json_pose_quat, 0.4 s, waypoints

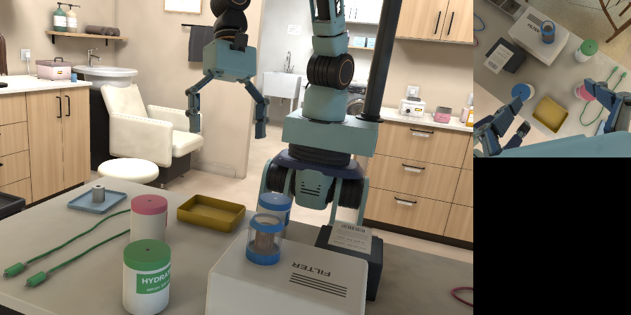R 526 -116 1096, 32 21 -92, 76 -64 12, 138. Base. Camera 1230 146 1275, -91 -31 -28, -35 93 9
{"arm": {"position": [0.526, -0.116, 1.096], "rotation": [0.025, -0.886, -0.421, -0.193], "gripper": 0.138}, "base": [0.000, 0.000, 0.000]}

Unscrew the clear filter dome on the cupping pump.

{"arm": {"position": [0.656, -0.016, 1.066], "rotation": [0.005, -0.864, -0.501, -0.046]}}
